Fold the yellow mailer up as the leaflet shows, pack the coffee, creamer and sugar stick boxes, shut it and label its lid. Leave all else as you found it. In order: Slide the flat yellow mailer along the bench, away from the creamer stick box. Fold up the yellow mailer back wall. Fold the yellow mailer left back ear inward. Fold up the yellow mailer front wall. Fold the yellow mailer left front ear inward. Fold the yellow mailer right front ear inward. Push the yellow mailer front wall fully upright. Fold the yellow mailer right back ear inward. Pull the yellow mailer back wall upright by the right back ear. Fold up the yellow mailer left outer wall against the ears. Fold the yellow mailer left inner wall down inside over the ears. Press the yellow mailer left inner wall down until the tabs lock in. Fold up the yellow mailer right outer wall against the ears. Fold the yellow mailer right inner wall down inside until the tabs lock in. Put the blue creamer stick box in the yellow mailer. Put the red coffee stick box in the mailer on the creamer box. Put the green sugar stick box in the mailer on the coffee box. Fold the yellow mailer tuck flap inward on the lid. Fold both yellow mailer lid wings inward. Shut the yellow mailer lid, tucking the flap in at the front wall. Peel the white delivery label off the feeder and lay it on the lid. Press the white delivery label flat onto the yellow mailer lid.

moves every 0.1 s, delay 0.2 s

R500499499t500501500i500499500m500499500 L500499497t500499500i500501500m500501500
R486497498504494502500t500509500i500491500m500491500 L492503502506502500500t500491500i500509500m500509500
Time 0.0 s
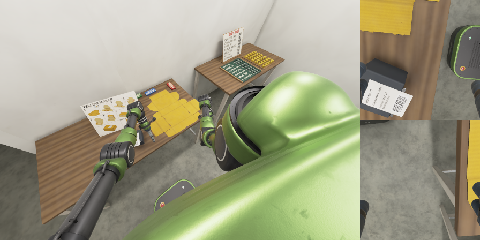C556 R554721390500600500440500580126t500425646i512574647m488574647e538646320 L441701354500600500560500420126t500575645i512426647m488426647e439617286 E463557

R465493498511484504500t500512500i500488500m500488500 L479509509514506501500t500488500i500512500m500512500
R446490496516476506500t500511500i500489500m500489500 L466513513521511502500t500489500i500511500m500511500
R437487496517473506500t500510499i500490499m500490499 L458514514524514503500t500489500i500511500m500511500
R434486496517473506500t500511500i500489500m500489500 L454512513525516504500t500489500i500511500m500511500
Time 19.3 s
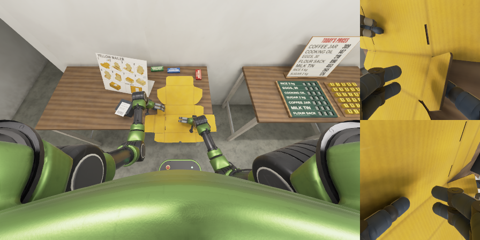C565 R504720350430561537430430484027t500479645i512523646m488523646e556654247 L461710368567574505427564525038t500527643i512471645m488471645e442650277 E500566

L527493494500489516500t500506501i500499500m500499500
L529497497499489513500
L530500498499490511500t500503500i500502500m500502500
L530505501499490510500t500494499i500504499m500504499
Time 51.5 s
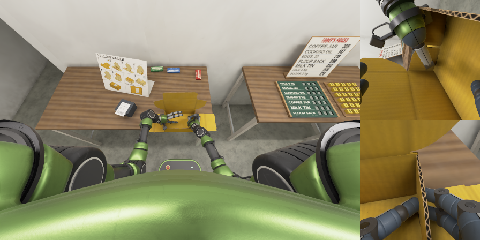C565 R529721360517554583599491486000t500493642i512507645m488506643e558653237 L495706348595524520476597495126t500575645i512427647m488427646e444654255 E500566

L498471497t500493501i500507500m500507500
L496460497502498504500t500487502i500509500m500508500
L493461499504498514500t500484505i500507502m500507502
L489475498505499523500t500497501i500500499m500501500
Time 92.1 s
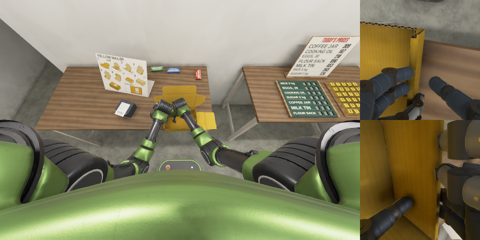C565 R470713356428569509431428492020t500481646i512517647m488519647e539650276 L465704341512599510401513495020t500520646i512484646m488480647e446654256 E500566

Rt500505500i500494500m500494500 Li500489507
Li500489506
Ri500494499m500499500 L498516496i500488506
Rt500502499i500497499m500498499
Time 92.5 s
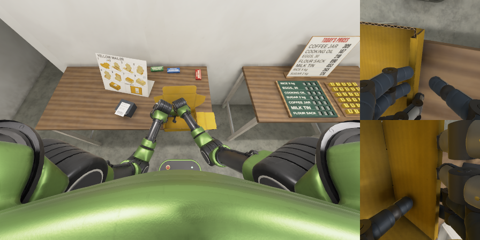C565 R470713356428568509431428492017t500483645i512516647m488518647e539650276 L465704341512599510401513495020t500520646i512483647m488481647e446654256 E500566

Rt500505497i500495497m500496497 Li500488506
Rt500507496i500494497m500493497 Li500487505
Rm500494498
Rt500507498i500493498m500494499 Li500487505
hold
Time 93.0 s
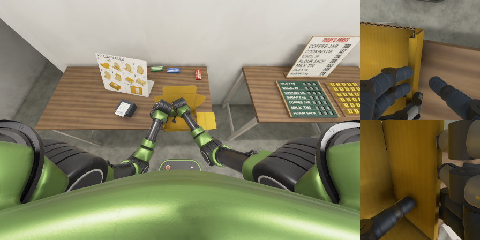C565 R470713356428569509431428492014t500484645i512515647m488517646e539650276 L465704341512599510401513495021t500520646i512482646m488481647e446654256 E500566

Rm500494498 Li500487506
hold
hold
Li500486506
hold
R500500501
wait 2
Rt500503499i500497499m500497499 Li500485506
Rt500499500i500499500m500499500
Rt500498500i500502500m500501500
R500501501t500497500i500503500m500503500
Rt500496500i500504500m500504500
Rt500492500i500509499m500508499 Li500484506
Rt500487501i500513500m500511500
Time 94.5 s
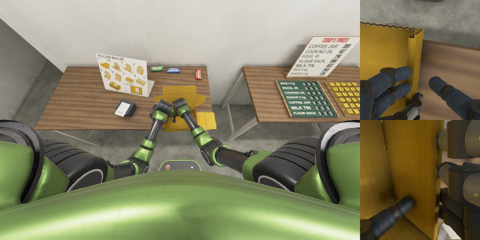C565 R470713357428569509431428491018t500482645i512517647m488518647e539650276 L465704341512599510401513495021t500520646i512481646m488481647e446654256 E500566

R500500500t500490500
Ri500507500
hold
Rt500499500
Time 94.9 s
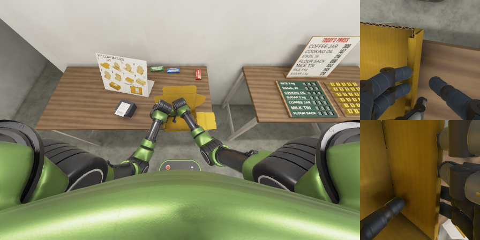C565 R470713357428568509431428492041t500470645i512528647m488528647e539650276 L465704341512599510401513495021t500520646i512481646m488481647e446654256 E500566

Li500484506
hold
Li500483506
hold
hold
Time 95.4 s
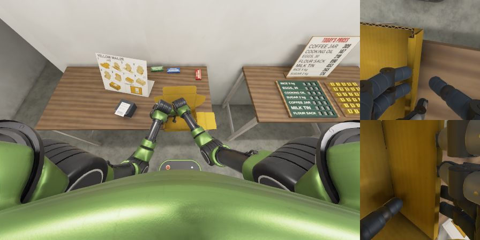C565 R470713357428568509431428492043t500469645i512530647m488530647e539650276 L465704341512599510401513495021t500520646i512481646m488481647e446654256 E500566

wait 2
R502490500
R504472501
R517464502
R537472503
R553481499t500497500i500503500m500503500
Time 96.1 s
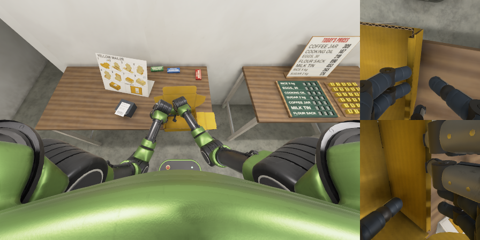C565 R471707357428568509431428492043t500469645i512530647m488530647e540650275 L465704341512599510401513495021t500520646i512481646m488481647e446654256 E500566

R560484493501500500500
R559480486502501500500m500503500
R558477482503501500500 Li500483506
R556476480503501500500
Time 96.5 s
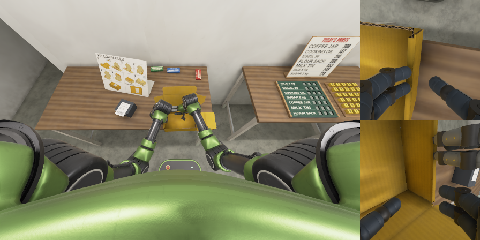C565 R488700356428568510431428491048t500467645i512532647m488532647e546652270 L465704341512599510401513495022t500520646i512481646m488481647e446654256 E500566

R556475479
R556475479502501500500
R557475479502501500500
R546480482502501500500
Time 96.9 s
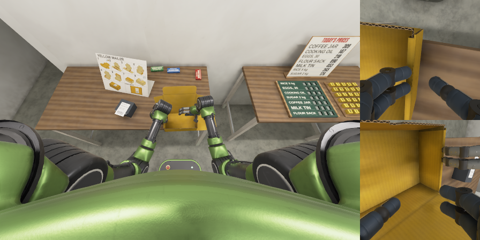C565 R508691349428568513431428490049t500466645i512533647m488533647e552654258 L465704341512599510401512495022t500520646i512481646m488481647e446654256 E500566

R528488489 Li500482506
hold
hold
hold
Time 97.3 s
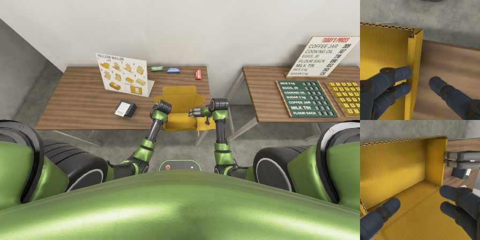C565 R522685344428567515431429489049t500466645i512533647m488533647e554654250 L465704341512599510401512495021t500520646i512481646m488481647e446654256 E500566

hold
hold
hold
R499501501
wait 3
R517501499501500501500t500494500i500505500m500505500 L500503496t500504500i500477505m500496500
R534502498501501503500 L501493498500501503500i500476505
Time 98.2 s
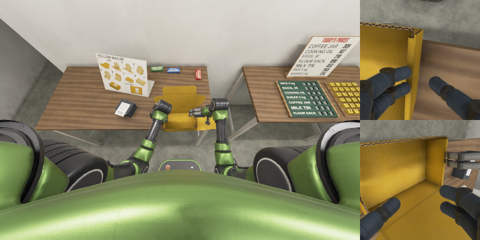C565 R522685344428568515431429489049t500466645i512533647m488533647e554654250 L465704341512599510401512495022t500520646i512481646m488481647e446654256 E500566

R547502495501501504500 L508488507503501508500i500493500m500496500
R549501492501501504500t500498500 L515488515505502512500i500511496
R550501488502501504500 L514494513505501511500i500516496
R547501487503501503500i500501500m500501500 L508500507t500495500i500514497m500504500
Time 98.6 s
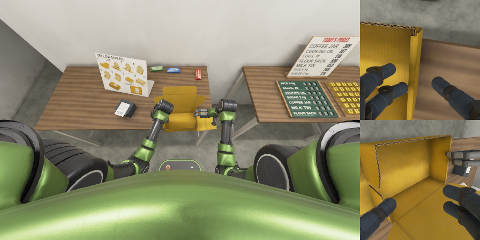C566 R533685342426565516433426489059t500461645i512537647m488537647e554654248 L466702341507599511400507496036t500524646i512462651m488478647e447654255 E500566

R532501490502501502500 L502517502i500509498m500505500
L500534499i500507499
R504500498 L499538499t500493497i500507498m500505498
L499532499t500500499i500503500m500501500
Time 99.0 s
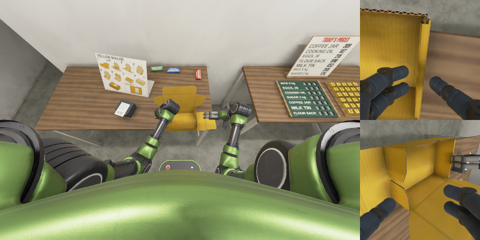C565 R547686339423562518436424488060t500461645i512538647m488538647e553654246 L468704345499599515400500497023t500520646i512478647m488480647e448654259 E500566

L499525499t500501500
L500521499
L500515499
hold
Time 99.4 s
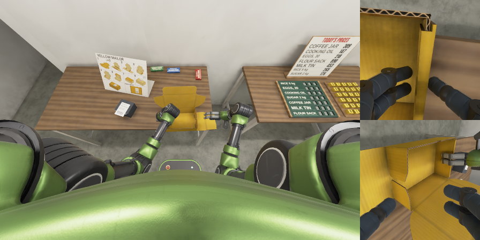C565 R548686339424562518436424488060t500461645i512538647m488538647e553654246 L469715344499599514400500497019t500518645i512482647m488482646e449654259 E500566

hold
Lt500496500i500504500m500504500
Li500505500m500505500
Lt500495500i500505500m500505500
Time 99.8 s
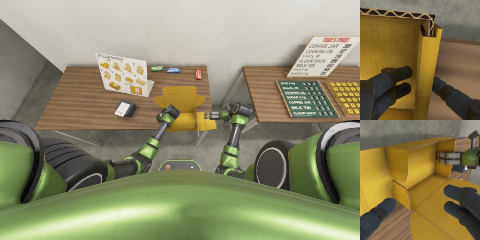C565 R548686339424562518436424488060t500461645i512538647m488538647e553654246 L469718344499599515400500497020t500519645i512482647m488482646e449654260 E500566

Lt500495500i500505500m500505500
Lt500495500i500505500m500505500
Lt500498500i500505500m500505500
Li500501500m500501500
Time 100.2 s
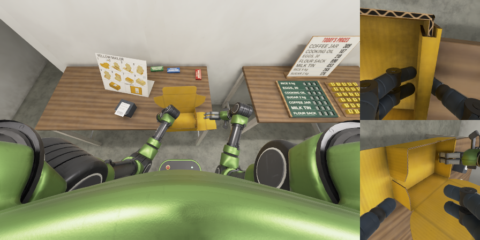C565 R548686339424562518436424488060t500461645i512538647m488538647e553654246 L469718344499599515400500497008t500513645i512487647m488488647e449654260 E500566

Lt500488495i500509496m500508496
Lt500478488i500517492m500516492
Lt500471482i500523488m500522488
Lt500473483
Li500523488m500522489
hold
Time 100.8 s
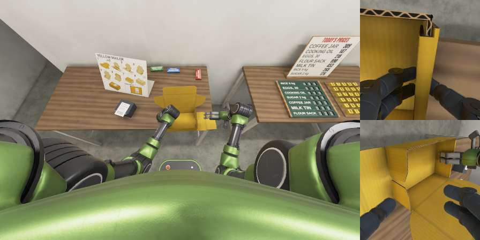C565 R548686339424562518436424488060t500461645i512538647m488538647e553654246 L469718344499599515400500497003t500510644i512490646m488490646e449654260 E500566

L500499496t500474485
L499499494500501500500
L499499491500502500500
L499500490t500480489i500518491m500517492
L500500492500502500500t500493497i500506498m500506498
Lt500501500i500499500m500499500
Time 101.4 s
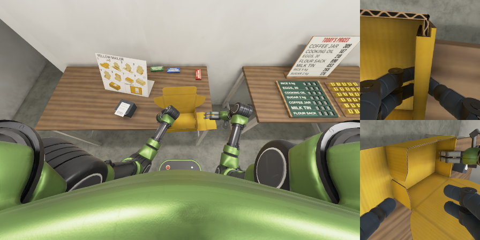C565 R548686339424562518436424488060t500461645i512538647m488538647e553654246 L468718343500599515400500498003t500510644i512490646m488490646e448654258 E500566

Lt500502500i500498500m500498500
Lt500502500i500497500m500496500
Lt500503500i500496500m500496500
Lt500508500i500492500m500493500
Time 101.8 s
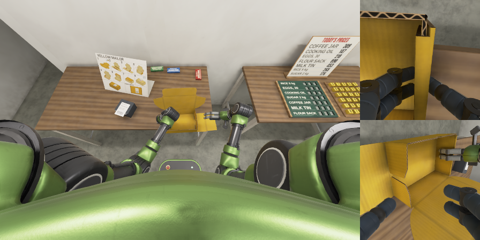C565 R548686339424562518436424488060t500461645i512538647m488538647e553654246 L469718341500599514400500500007t500513645i512488647m488489646e447654257 E500566

L499499499m500494500
Lt500505501i500496500
hold
hold
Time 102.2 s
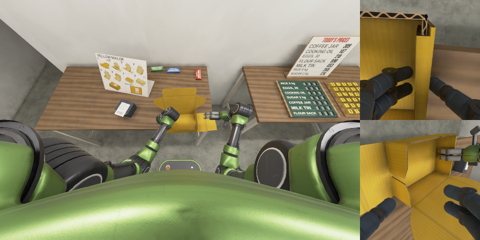C565 R548686339424562518436424488060t500461645i512538647m488538647e553654246 L469718341500599514400500500020t500519645i512481647m488483646e447654256 E500566

Lm500499500
L500500499501501500500t500504500i500496500m500495501
L501500501506505501500t500508500i500492500m500491501
L503499503511509501500m500492500
L504499504515512501500
L504499504517514501500
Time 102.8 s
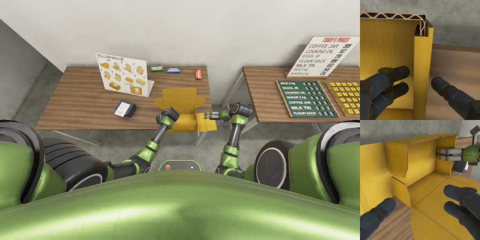C565 R548686339424562518436424488060t500461645i512538647m488538647e553654246 L469718341500599516400500501030t500524646i512477647m488477647e447654256 E500566

L504499504518514502500
L504499504517514501500
L503504503512510501500
L501510501
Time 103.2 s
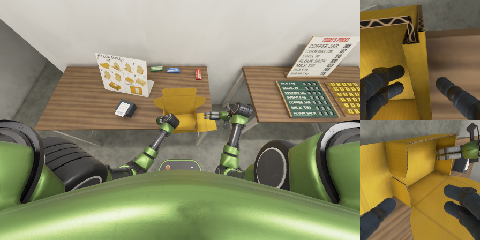C565 R548686339424562518436424488060t500461645i512538647m488538647e553654246 L470718344502594534401496516039t500529646i512472647m488472646e443654248 E500566

L501515500
L500516499
L500511499
hold
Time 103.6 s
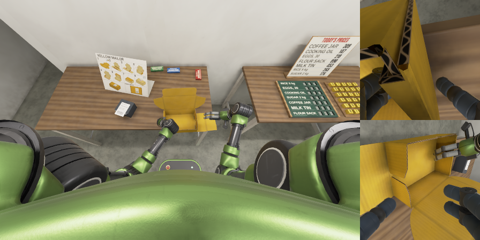C565 R548686339424562518436424488060t500461645i512538647m488538647e553654246 L471721345505590543403493524039t500529646i512472647m488472646e441654245 E500566

Li500497502
L497507498
Li500495503
hold
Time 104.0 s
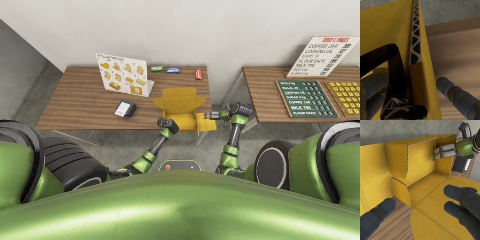C565 R548686340424562519436424488060t500461645i512538647m488538647e553654247 L471722346506590544403494524038t500529646i512475645m488472646e441654246 E500566

Li500494504
hold
R499498499 Li500493504
hold
Li500492504
Li500491504
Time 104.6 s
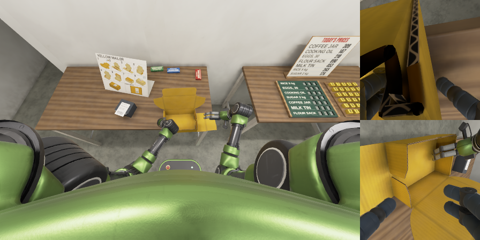C565 R548686339424562519436424488060t500461645i512538647m488538647e553654247 L471721346506590544403495524038t500529646i512475645m488472646e441654245 E500566

hold
Li500490504
hold
R505510497498500503500t500497500i500503500m500503500 Li500489504
R516528491495500509500
R525544483493502515500 Li500488504
R531552476493503519500
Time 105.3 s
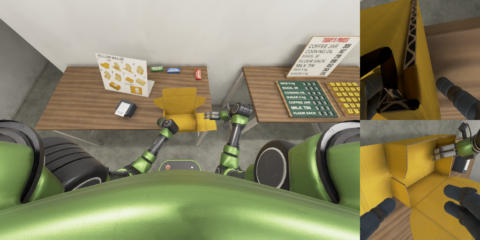C565 R548686339423561518436424488061t500460645i512538647m488538647e553654247 L471721346506590544403495525039t500529646i512474646m488472646e441654245 E500566

R530553471496506521500 Li500488504
R528551469500508523500 Li500487504
R521551474503510522500
R514553483505512520500 Li500486503
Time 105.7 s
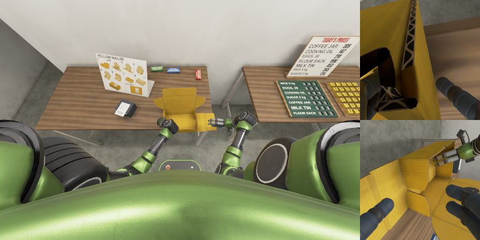C565 R557702332412545516454412496065t500458645i512540647m488540647e553654249 L471721346506590543403495525039t500529646i512474646m488472646e441654245 E500566

R507545497506514514500
R501528511506515507500 Li500485503
R499504519505514501500
R497480519503510497500 Li500484504
